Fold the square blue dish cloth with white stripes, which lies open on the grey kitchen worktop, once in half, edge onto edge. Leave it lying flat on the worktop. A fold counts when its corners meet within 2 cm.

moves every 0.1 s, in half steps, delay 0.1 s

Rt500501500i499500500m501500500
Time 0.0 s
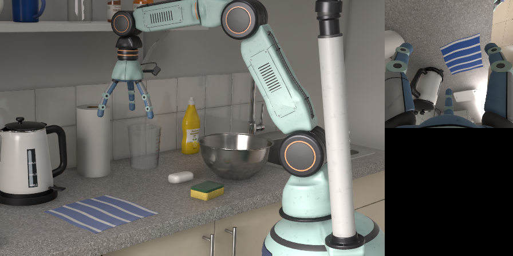C511 R453575681500600500495500400143t500418647i571541647m429541647e532507646

R505508491500504500500t500512500i490494500m510494500
R514518479500508500500
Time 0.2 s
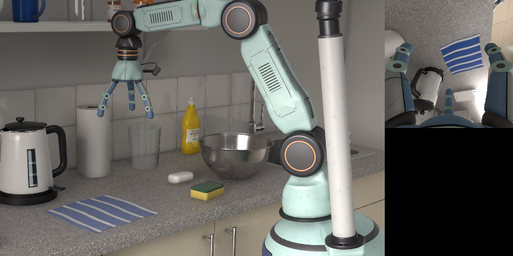C511 R453575681500600500494500400143t500419647i570540647m430540647e532507646

R523530466500514500500t500510499i491495499m509495499
R530542455500518500500t500507499i491495499m509495499
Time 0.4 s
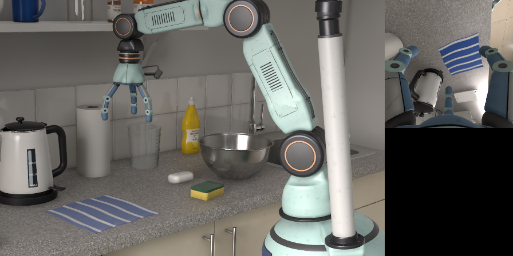C511 R455577678500600500491500400126t500429647i561535647m439535647e534506645

R533550451500518498500t500506500i490495500m510495500
R533552451500518498500t500505500i490494500m510494500
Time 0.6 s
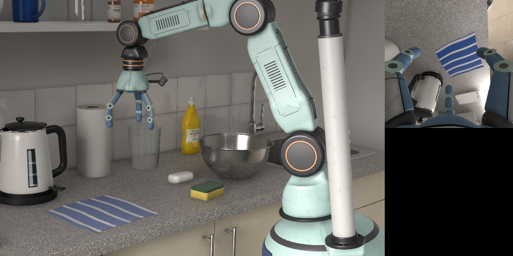C511 R458582673500600500484500401115t500434646i556532646m444532646e537504642

R532556453498518500500t500506500i489494500m511494500
R528556455498516500500t500507500i490494500m510494500
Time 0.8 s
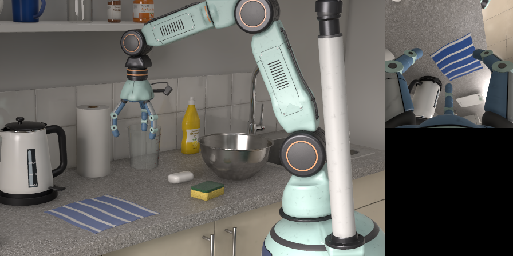C511 R462589668500600500477500403103t500437647i550529647m450529647e539503640

R526558459500516500500t500508500i490494500m510494500
R526562461500516500500t500509500i490494500m510494500
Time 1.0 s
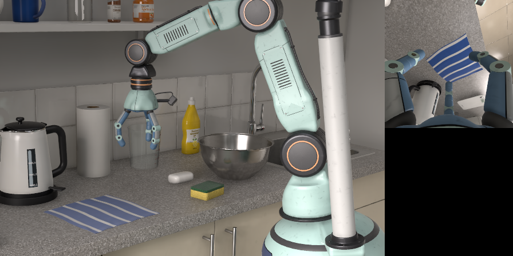C511 R465595663500600500471500404091t500442646i544525647m456525647e541502639

R525562463500514500500t500509500i490494500m510494500
R523564466500514500500t500509500i490494500m510494500
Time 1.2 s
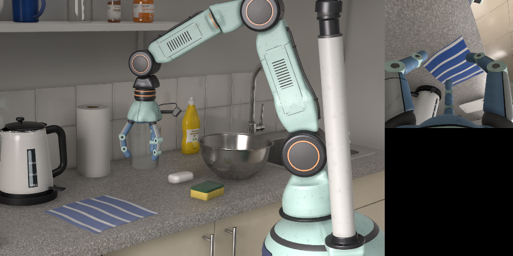C511 R468602659500600500465500406078t500447646i538522647m462522647e542502638

R521568468500514500500t500511500i490494500m510494500
R521568470498512500500t500512500i489494500m511494500
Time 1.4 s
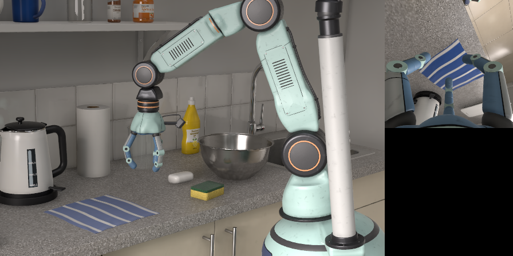C511 R470609655500600500460500408065t500453647i532518647m468518647e542502637

R518560474498510500500t500512500i496497500m504497500
R512546481500506500500t500512500i495497500m505497500
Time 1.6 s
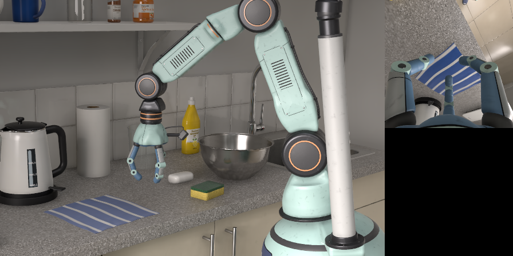C511 R472616652500600500456500410050t500461647i526515647m474515647e541502637

R507528489500504500500i499499500m501499500
R504512496t500506498i488493496m512493496
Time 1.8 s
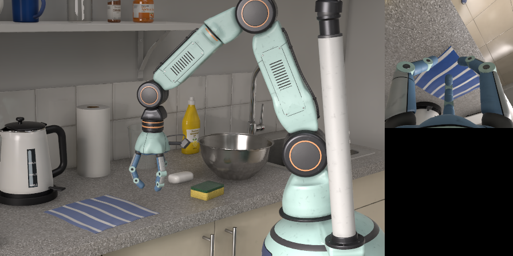C511 R473621650500600500455500411043t500468647i524514647m476514647e539503637

Rt500504500i499499500m501499500
Rt500509498i490494496m510494496
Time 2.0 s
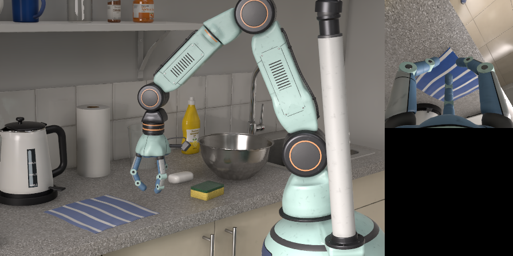C511 R474622650500600500454500411032t500472646i519511645m481511645e538503637

Rt500499501i504503502m496503502
R500508498t500499501
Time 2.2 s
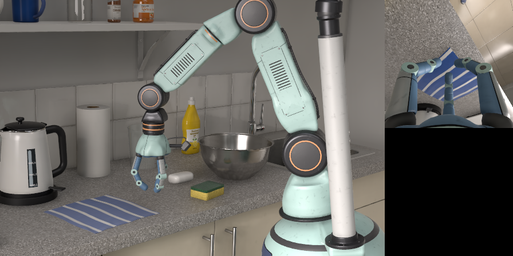C511 R474621650500600500454500411026t500476645i517509644m483509644e538503637

R500524498
R500536498
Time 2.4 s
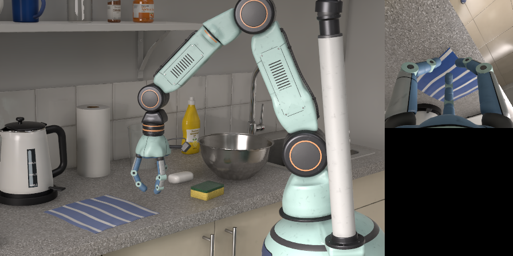C511 R474623650500600500454500411034t500474646i521512647m479512647e538503637

R500544498
R500546498
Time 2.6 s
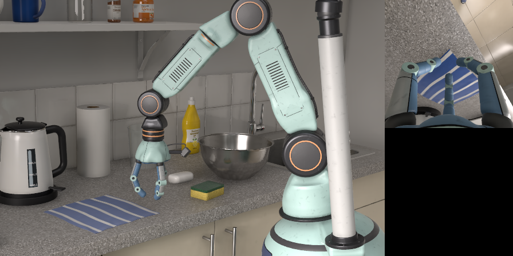C511 R474627649500600500454500411036t500474647i522513647m478513647e535504637

R500540498
R498532500
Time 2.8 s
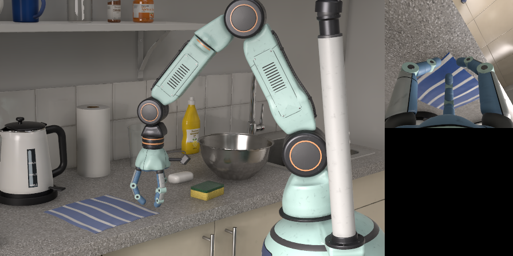C511 R473632649500600500454500411036t500474647i522513647m478513647e532506638

R500526500
R500522500
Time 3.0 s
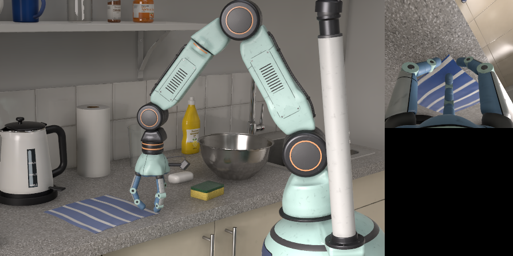C511 R473635649500600500454500411036t500474647i522513647m478513647e529507638

R500520500
R500512500
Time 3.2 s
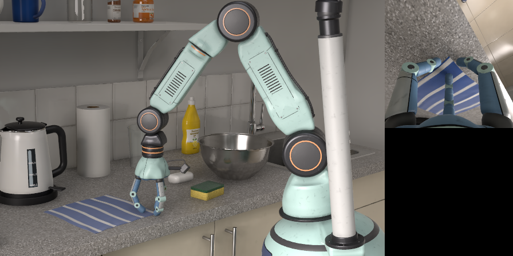C511 R473638649500600500454500411036t500474647i522513647m478513646e528508639

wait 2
Rt500505500i496497500m503498500
hold
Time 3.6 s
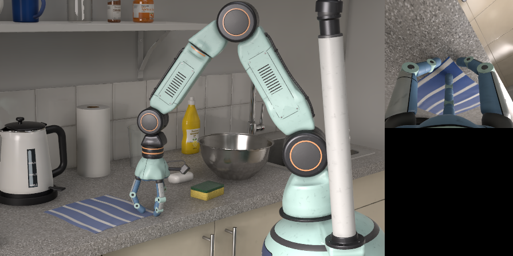C511 R473638649499600500454499411036t500474647i522513647m478513646e527509639

Rt500505500i495497500m503498500
Rt500505500i496497500m503498501
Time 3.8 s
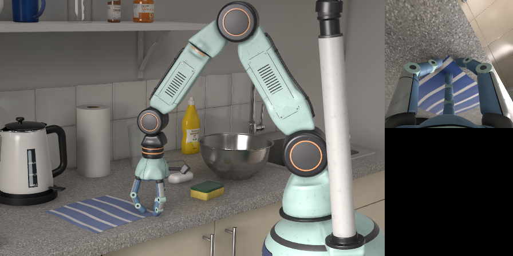C511 R473638649500600500454500411030t500477647i520512647m481511646e527509639

Rt500505500i496497500m503498501
Rt500505500i496497500m503498501
